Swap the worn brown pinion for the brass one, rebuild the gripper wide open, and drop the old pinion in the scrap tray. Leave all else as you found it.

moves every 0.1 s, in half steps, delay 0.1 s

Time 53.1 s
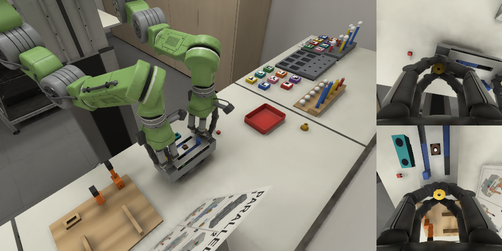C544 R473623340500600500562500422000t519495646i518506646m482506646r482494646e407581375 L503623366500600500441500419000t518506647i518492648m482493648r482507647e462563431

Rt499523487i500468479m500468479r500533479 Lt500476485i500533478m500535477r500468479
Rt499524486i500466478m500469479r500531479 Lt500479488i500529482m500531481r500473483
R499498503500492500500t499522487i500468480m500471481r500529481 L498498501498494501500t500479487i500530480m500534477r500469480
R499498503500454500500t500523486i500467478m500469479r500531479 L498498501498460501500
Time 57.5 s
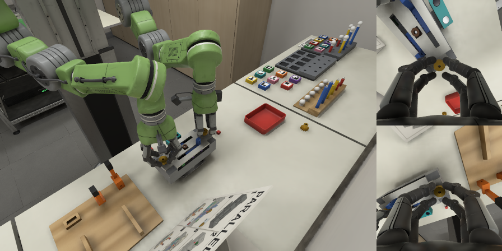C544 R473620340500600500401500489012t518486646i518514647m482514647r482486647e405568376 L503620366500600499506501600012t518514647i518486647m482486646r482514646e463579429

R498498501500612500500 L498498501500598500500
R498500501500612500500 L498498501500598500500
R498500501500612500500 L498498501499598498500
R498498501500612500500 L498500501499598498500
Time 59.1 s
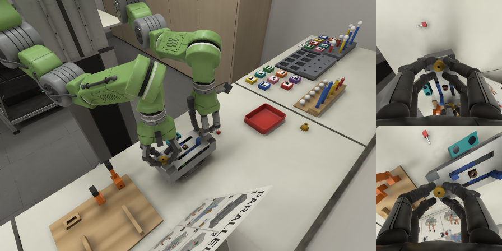C544 R473620340500600500600500507012t518486646i518514647m482514647r482486647e408580375 L503620366500600500529500404012t518514647i518486647m482486646r482514646e462566431

R498500501500612500500 L499498503499598498500
R498498501500612500500 L498498501499598498500
R498500501500606500500 L498500501500594500500
R498508501500582500500 L498508501500574500500
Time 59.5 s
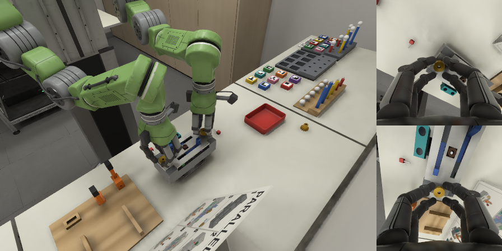C544 R473620340500600500576500435012t518486646i518514647m482514647r482486647e408583374 L503620366500600500461500408012t518514647i518486647m482486646r482514646e462563431

R498514501500554500500 L498514501500550500500
R498510501499528498500 L497514503500526500500
hold
R496500502
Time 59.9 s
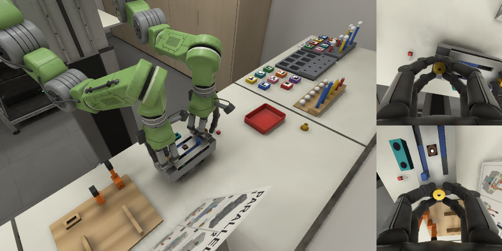C544 R473622340500600500556500417012t518486646i518514647m482514647r482486647e408584374 L503623367500600500440500420012t518514647i518486647m482486646r482514646e462563432

L498496501
hold
hold
Rt500505500i500494500m500495500r500505500 L498500501t500495500i500505500m500504500r500496500
hold
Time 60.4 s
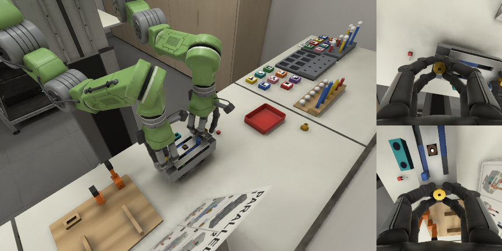C544 R473623340500600500557500418012t518486646i518514647m482514647r482486647e408584374 L503623366500600500441500419012t518514647i518486647m482486646r482514646e462563432

Rt500505500i500494500m500495500r500505500 Lt500495500i500505500m500504500r500496500
Rt500505500i500494499m500495500r500505500 Lt500495500i500505500m500504500r500495500
Rt500505500m500495500r500505500 Lt500495500i500505500m500504500
Rt500505498i500492497m500492497r500508497 Lm500505500r500495500
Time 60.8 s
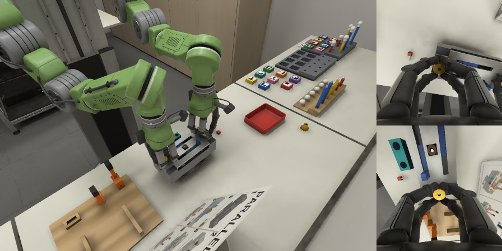C544 R473623340500600500557500418000t518493647i518507647m482508647r482492647e408584374 L503623366500600500441500419000t518507647i518492647m482491646r482509647e462563432

Rt500514493i500478489m500479489r500521489 Lt500498499m500502499r500498499
Rt500522487i500467480m500469480r500531480 Lt500486493i500521489m500519490r500481490
Rt500523486i500466478m500468479r500532479 Lt500475485i500535476m500533478r500466478
Ri500469479r500529481 Li500534477m500531480
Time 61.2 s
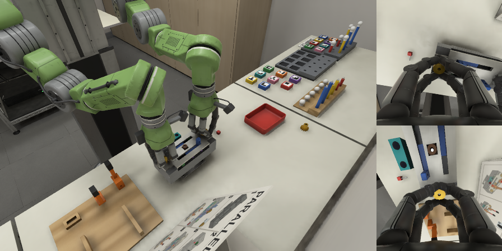C544 R473623340500600500557500418000t519496646i518503646m482503645r482497645e408585374 L503623366500600500441500419000t518505646i518494647m482495645r482506646e462563432

R499496503500476500500 L500498500500478500500t500477486i500533478r500469480
R499496503500432500500 L500498500500440500500
R501498502500398500500 L499498503500408500500
R501498502500384500500t500522486i500466476m500469479r500532478e502496499 L499498503500396500500t500475483i500537473m500534476r500466476e502510499
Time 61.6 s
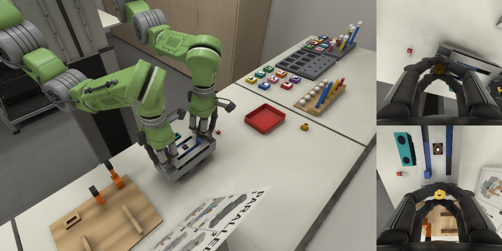C544 R472623340500600500578500438000t519496646i518505646m482503645r482496646e408584374 L503623366499600500464500407000t519504646i518495646m482495645r482504645e462565432

R499498503500382500500t499524484i500463472m500466475r500535473 L500498500500394500500t500472481i500540469m500538472r500463472
R499498503500384500500t499527481i500460468m500463471r500539469 L500498500500396500500t500470478i500543465m500540468r500460468
R499498503500384500500t499528480i500458466m500462469r500541467 L499496503500396500500t500470479
R499498503500384500500 L499498503500396500500
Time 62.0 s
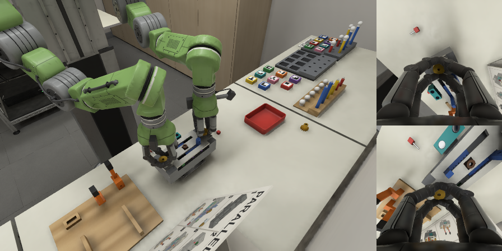C544 R473623340500600500599500515000t519498645i518504646m482503645r482495646e407582374 L503623366500600500537500407000t519504645i518495646m482495645r482504645e462568432

R499498503500384500500r500541466 L498498501500394500500
R499498503500384500500i500458465 L498498501500394500500m500539469r500463470
R499498503500384500500 L498498501500396500500
R498498501500384500500m500463470 L500498500500396500500
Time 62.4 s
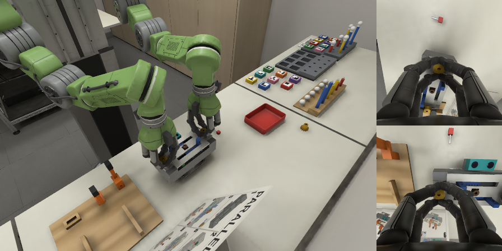C544 R473623340500600500556500583000t519498644i518505647m482501644r482495646e407580375 L503623366500600499590500457000t519503645i518495646m482495645r482503644e462571431

R498498501500384500500 L498498501501396502500
R498498501499384498500 L498498501501396502500
R499498503499384498500t500523484 L498498501500396500500
R499498503500384500500 L498498501500394500500
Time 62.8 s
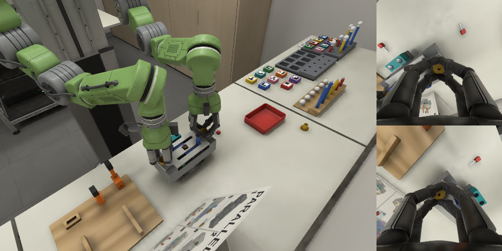C544 R473623340500600500477500597000t519501642i518506647m482501644r482494647e406578375 L503623366500600500596500529000t519504645i518495646m482495645r482502644e462575431

R500498500500382500500i500456463 L498498501500394500500
R500498500500384500500t499523484e501492497 L500498500500396500500e505506496
R498500501499384498500 L498498501500396500500
R499500503499384498500 L498498501500396500500r500464471
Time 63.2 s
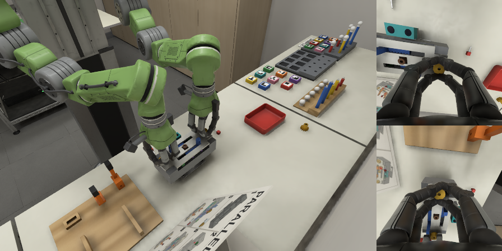C544 R473623340500600500413500549000t519501642i518507648m482501644r482493647e406576375 L503623366500600500551500586000t519504645i518495646m482495645r482501644e463577430

R499498503500384500500 L500498500500394500500
R499498503500384500500 L500498500499396503500
R499500503500384500500 L500498500498396501500m500541467
R498500501500382500500 L498498501500394500500
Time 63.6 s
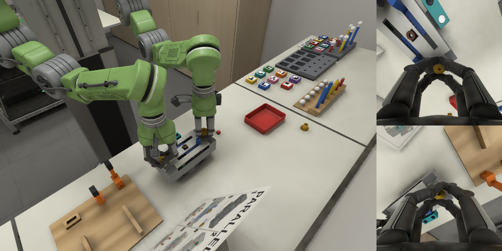C544 R473623340500600500405500470000t519502642i518508648m482501644r482493647e405572376 L503623366500600500480500598000t519504646i518495646m482494646r482501644e463580430

R499500503500382500500 L500498500500394500500
R499500503500384500500 L500500500500396500500
R499498503500410500500 L500498500500418500500
R500500500500452500500m500464471 L498498501500458500500
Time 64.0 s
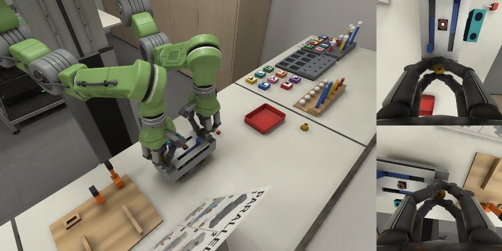C544 R473623340500600500457500410000t519502642i518508648m482500643r482494647e405569376 L503623366500600500419500559000t519504645i518495646m482493647r482501644e464583429

L498498501500488500500
R499498503r500543465
hold
hold
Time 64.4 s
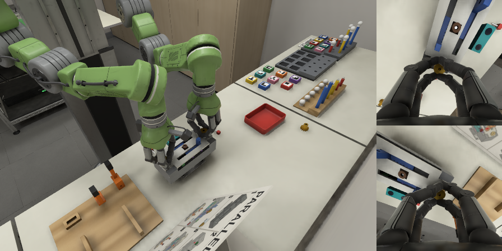C544 R473623340500600500468500405000t519502642i518508648m482500643r482493647e405569376 L503623366500600500413500550000t519504645i518495646m482493647r482501643e464583429

R498490501500516500500t499519487i500457466m500468475r500541468 L498490501500516500500t499474482i500539470m500539470r500467475
R500482500500536500500t499506496i500474483m500484490r500525484 L498482501500536500500t499487492i500523486m500523485r500483490
R500482500500568500500t499491503i500497495m500505501r500502496 L498482501500562500500t500504499i500500497m500502496r500504500
R499492503500596500500t500485504i500506498m500514503r500494499 L497492503500584500500t500510501i500492500m500494499r500513503
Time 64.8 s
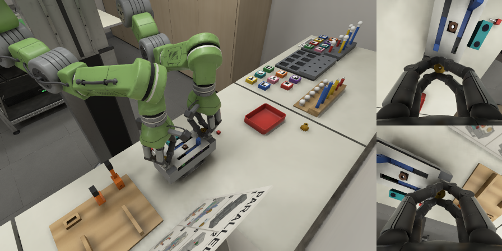C544 R473621340500600500453500412000t519500642i518508648m482501643r482492648e405569376 L503620366500600500422500563000t518505646i518495646m482492647r482502644e464581428

R498496501500610500500m500513504 L497498503500596500500m500494500
R498498501500612500500 L500498500500598500500
R498500501500612500500t500498501 L500498500500598500500i500497501
R498500501500612500500m500501500 L498500501499598498500
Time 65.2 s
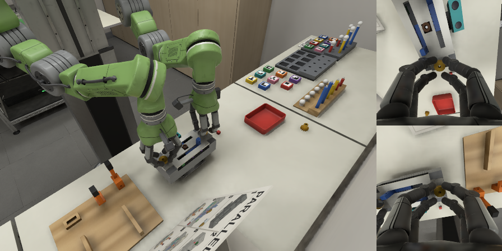C544 R473620340500600500405500469011t519486646i518513646m482513647r482486646e406572375 L503620366500600500479500598010t519514646i518487646m482487646r482513646e463578429

R498498501498610501500 L496500502499598498500
R496498502498610501500 L497500503500600500500
R497500503500612500500 L499496503500598500500
R499500503500612500500 L499498503500598500500
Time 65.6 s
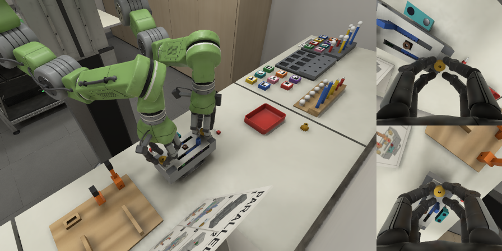C544 R473620340500600500411500545012t519486647i518514646m482514647r482486647e406576375 L503620366500600500547500588011t519514647i518487647m482486646r482514647e463576430

R500498500500612500500 L498498501500598500500
R500498500500610500500 L500500500499598498500e498480501
R498498501500610500500 L498498501499598498500
R496500502500612500500 L498498501499600498500
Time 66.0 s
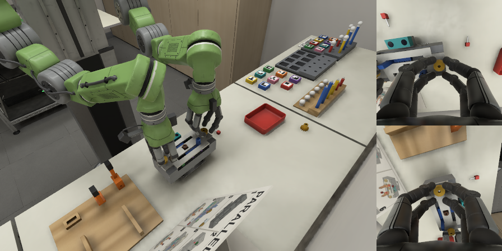C544 R473620340500600500470500595012t519486647i518514646m482514647r482486647e407578375 L503620366500600500593500538011t519514647i518487647m482486646r482514647e462572431

R496500502500612500500 L496498502500598500500
R498498501500612500500 L498498501500598500500
R500498500500612500500 L498498501500598500500
R498500501500612500500 L498500501499598498500
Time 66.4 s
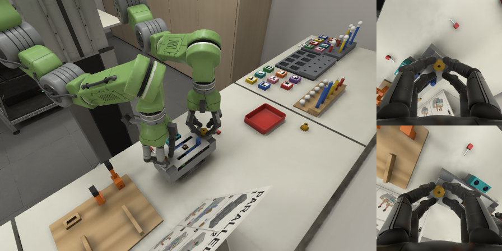C544 R473620340500600500547500588012t519486647i518514646m482514647r482486647e408581374 L503620366500600500595500469011t519514647i518487647m482486646r482514647e462570431

R498498501500610500500 L498500501499598498500
R498498501500610500500 L499498503499600498500
R499498503500610500500 L499496503500598500500
R498498501500612500500 L499498503500598500500
